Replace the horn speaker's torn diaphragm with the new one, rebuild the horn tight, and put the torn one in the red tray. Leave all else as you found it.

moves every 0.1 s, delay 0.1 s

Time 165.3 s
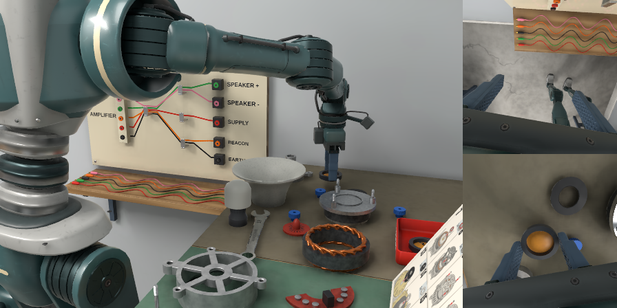C519 R560611540501600500494500400057e534531473 L386562602500600501586500449110e425539546

R501475455499507501500
R501483448499507500500
R501486447500507500500
R502487447500507501500
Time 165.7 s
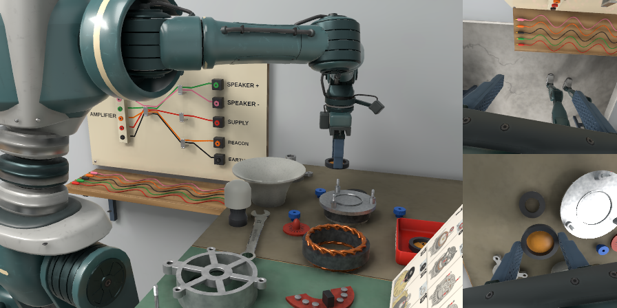C519 R560599523500600500484500401057e541522454 L386562602500600501586500449110e425539546

R502490448500507501500
R501503457499507501500
R501515469499506500500
R501514483499504500500
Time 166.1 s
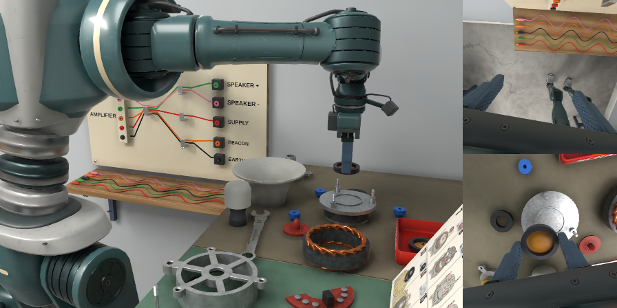C519 R561596503500600501474501403057e542521433 L385562602500600501586500449110e425539546

R500506495
hold
hold
R501510500
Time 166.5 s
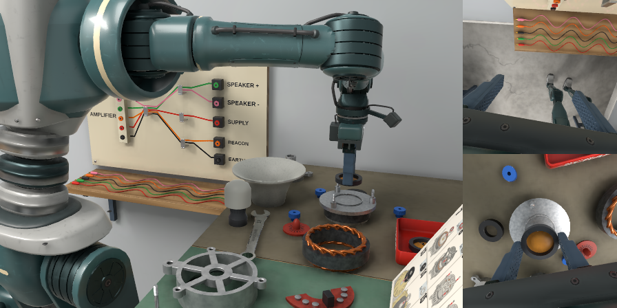C519 R561600498500600500471500404057e542522430 L385562602500600501586500449110e425539546

R501520500
R500525500
R500522501
R500516500
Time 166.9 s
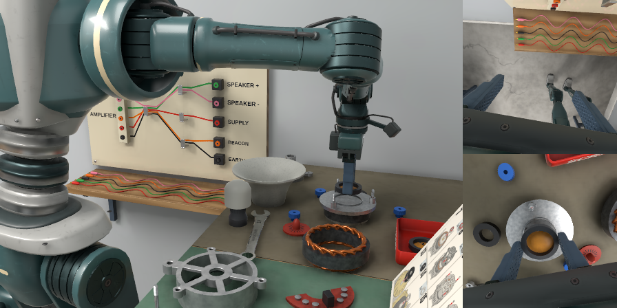C519 R561606498500600500471500404057e542523432 L386562602500600501586500449110e425539546

R500510500
R500505500
hold
R500500500
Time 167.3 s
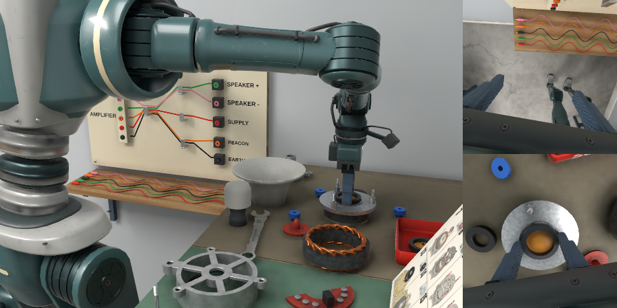C519 R561611499500600500471500404057e542525433 L386562602500600501586500449110e425539546

hold
R500500500500500500511
hold
hold
hold
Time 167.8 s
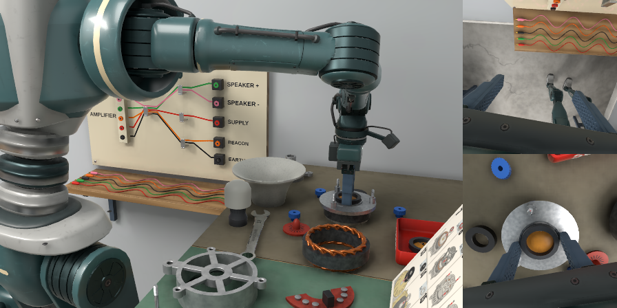C519 R561611499500600500471500404067e542525433 L386562602500600501586500449110e425539546

R500497500
R499483500500502500500
R497469498500505500460
R485466491500507500500
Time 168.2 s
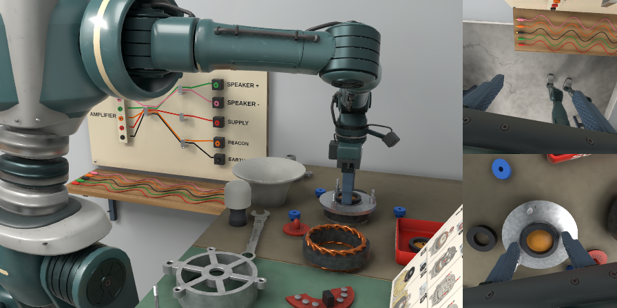C519 R561609498500600500470500405068e542524432 L386562602500600501586500449110e425539546

R470474483500507500500
R459490477500507500500
R454505474500507500500
R453516473500507501500
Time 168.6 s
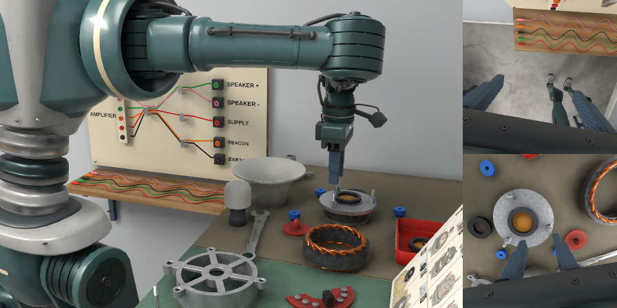C519 R550598493501600500461500408036e540522421 L385562602500600501586500449110e425539546

R455521474500507501500
R466529481500507501500
R478534488500506500500
R491524495
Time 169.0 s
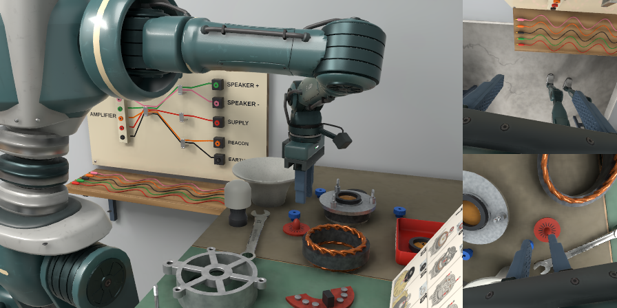C519 R533607482500600500452500412028e537523413 L385562602500600501586500449110e425539546

R497509499500501501500
hold
hold
hold
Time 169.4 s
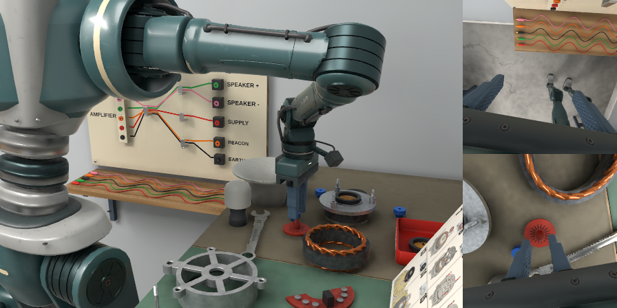C519 R530613481500600500449500414028e538524414 L385562602500600501586500449110e425539546

hold
R501500500
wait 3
R500509500
R500517500
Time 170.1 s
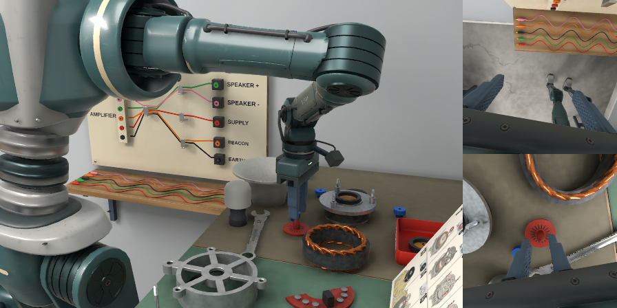C519 R531613481500600500449500414028e538524414 L386562602500600501586500449110e425539546

R500518500e504501510
R500512500
R500505501500500499500
R499503499
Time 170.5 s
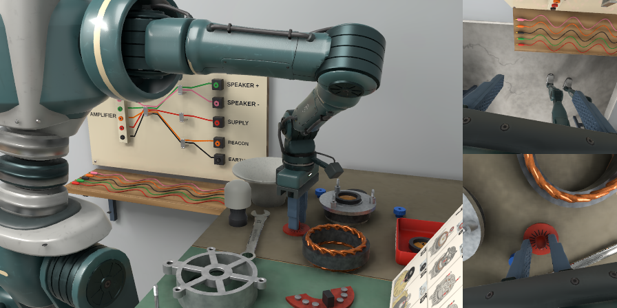C519 R531619481500600500449500414028e539525418 L386562602500600501586500449110e425540546

hold
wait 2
R501500500500500500483
hold
hold
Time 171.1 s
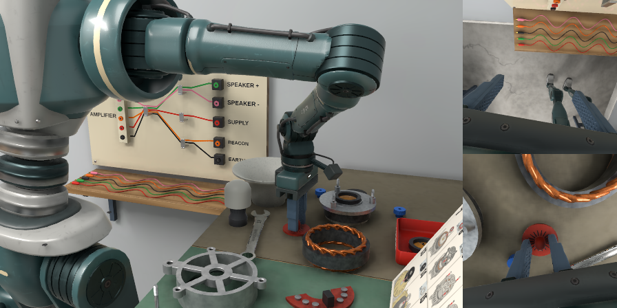C519 R530620481500600500449500414028e539525418 L386562602500600501586500449110e425539546

hold
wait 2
R499500500500500500495
hold
hold
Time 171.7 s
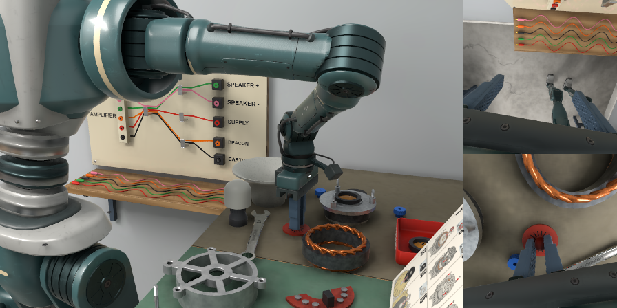C519 R530620481500600500449500414015e539525418 L386562602500600501586500449110e425540546

hold
R500488501
R501474501
R502462501
R506456503
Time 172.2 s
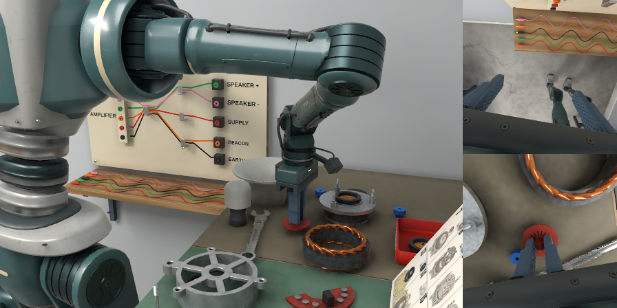C519 R531615481500600500449500414015e538524416 L386562602500600501586500449110e425540546

R517460509
R528468516
R537480521
R542487524
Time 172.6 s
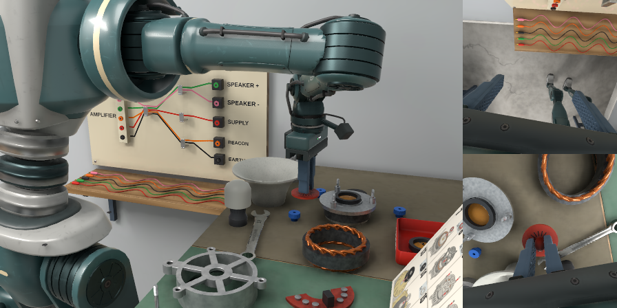C519 R537599485500600500449500414015e537522413 L385562602500600501586500449110e425540546

R543492524
R542495524
R535505520e507498526
R525514514e504500522
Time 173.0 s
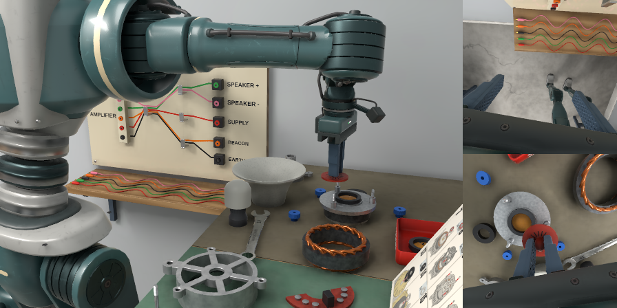C519 R554595495500600500449500414015e541521423 L386562602500600501586500449110e425540546

R514512507e502501512
hold
hold
hold
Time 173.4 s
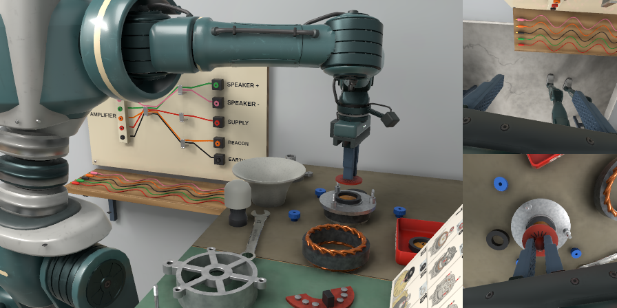C519 R561599499500600500449500414015e542521430 L386562602500600501586500449110e425540546

hold
hold
R500509500
R500517500
R500521499
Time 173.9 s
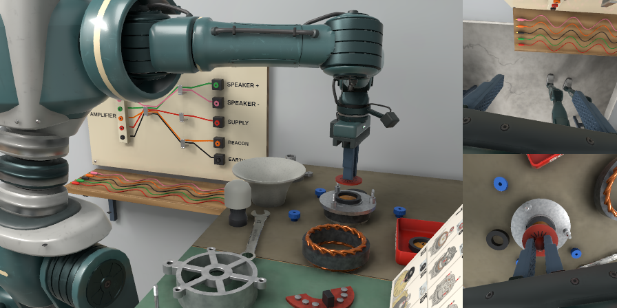C519 R561600499500600500449500414015e542521430 L385562602500600501586500449110e425540546

R500519500
R499513500
R500508500
hold
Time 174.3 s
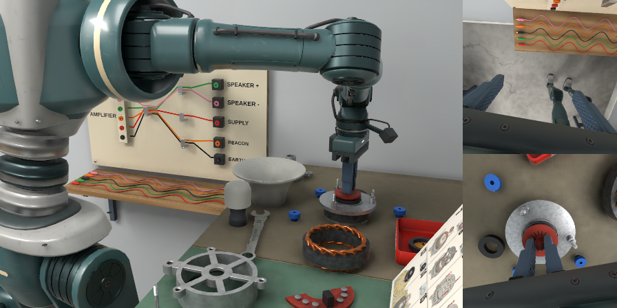C519 R561607498500600500449500414015e542524432 L386562602500600501586500449110e425540546

hold
hold
R500501500500500500513
hold
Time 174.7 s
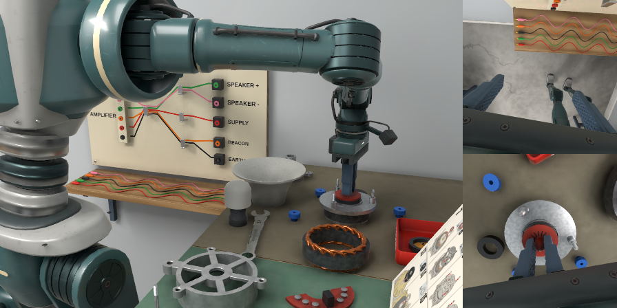C519 R561608498500600500449500414015e542524432 L385562602500600501586500449110e425540546

R500501500
hold
R500491500500501500500
R500476500500503500500
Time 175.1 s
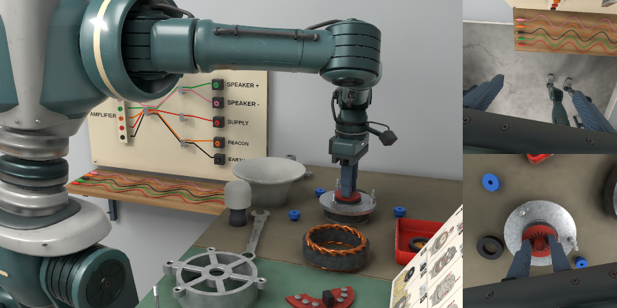C519 R561608498500600500449500414028e542524432 L385562602500600501586500449110e425540546

R498464506500505500516
R494459515500508500500
R489468528500509500500
R484486540500510500500e503494534
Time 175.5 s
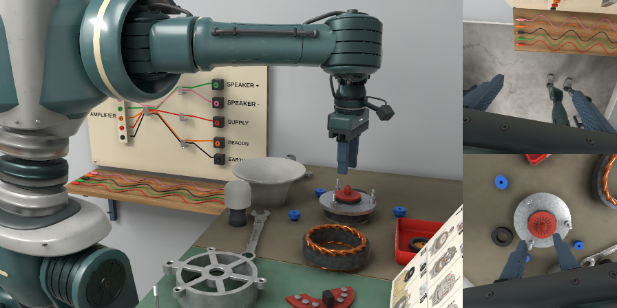C519 R560593502500600500441500419044e542521431 L385562602500600501586500449110e425540546

R481501548500510501500e502498546
R480508551500510500500e499501550
R480510551500510500500e495503550
R480508551500510500500
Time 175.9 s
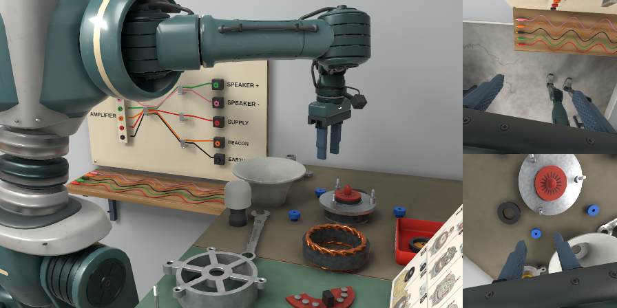C519 R552594522500600500431500428044e542520447 L386562602500600501586500449110e425539546

R480508551500510500500
R480508551501510500500
R481509550501509500500
R481509550501509500500
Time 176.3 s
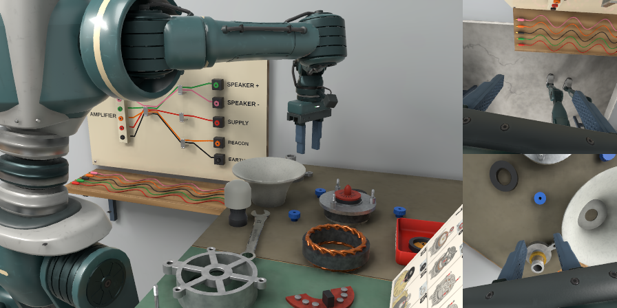C519 R544597543500600500421500439044e538522468 L386562602500600501586500449110e425539546

R482513545500510500500
R486518536500510499500
R491518523500508499500
R496510510
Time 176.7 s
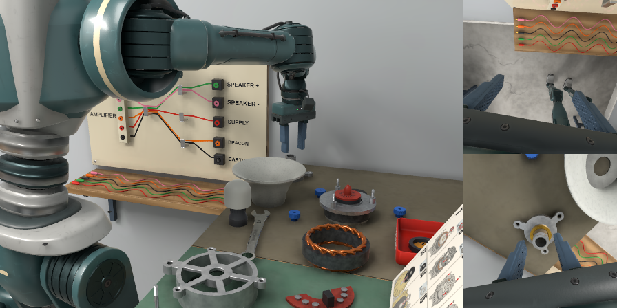C519 R537603560500600499413499450044e527528487 L385562602500600501586500449110e425539546

R500502502501501500500
hold
hold
hold
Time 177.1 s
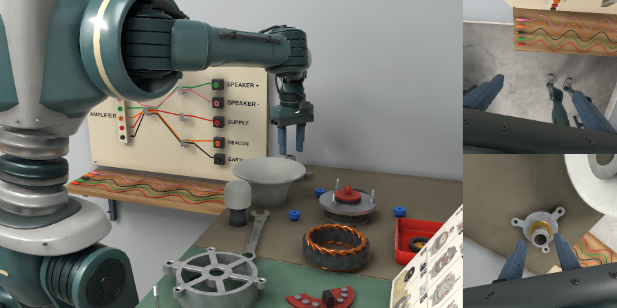C519 R536605561500600500412500452044e524529490 L386562602500600501586500449110e425539546

R500510499
R500519498
R500520498
R500513500
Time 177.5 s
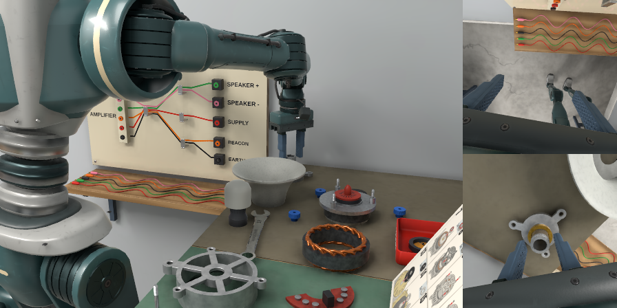C519 R536610561500600500412500452044e524531490 L386562602500600501586500449110e425539546

R500508500
hold
hold
R500500500
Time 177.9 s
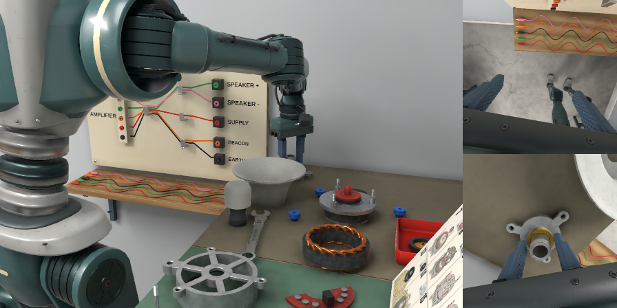C519 R536612561500600500412500452044e523534491 L386562602500600501586500449110e425539546

R500500500500500500479
hold
hold
hold
hold
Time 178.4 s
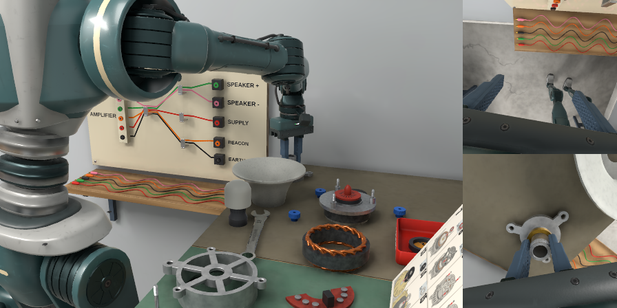C519 R537612561500600500412500452029e523534491 L386562602500600501586500449110e425539546

hold
R500500500500500500492
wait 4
R500485500500492500500
R500469500500483500500
R501452500500474500500
R501447495500469500500
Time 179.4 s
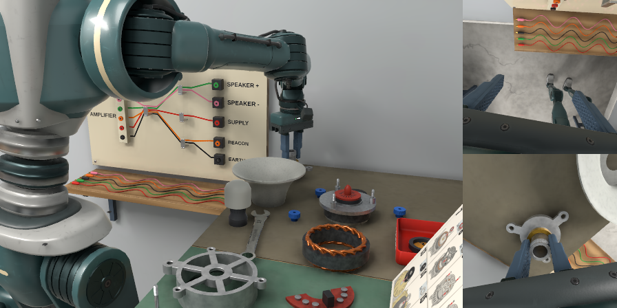C519 R537607561500600500418500442028e524531490 L386562602500600501586500449110e425539546

R507453481500467500500
R514468465500467500500
R519485453500467500500
R520495447499467500500
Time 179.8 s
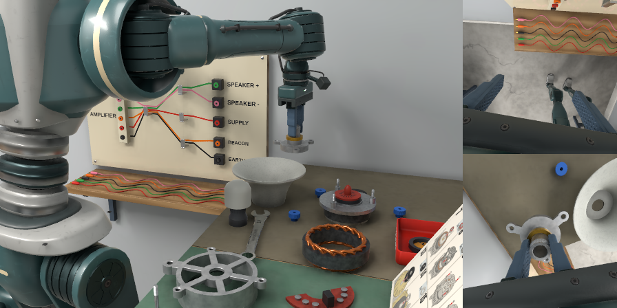C519 R539589553500600500452500412028e532521480 L385562602500600500586500449110e425539546

R521501445499467500500
R521502446499467500500
R521502446499467500500
R521502446499467500500e506497450
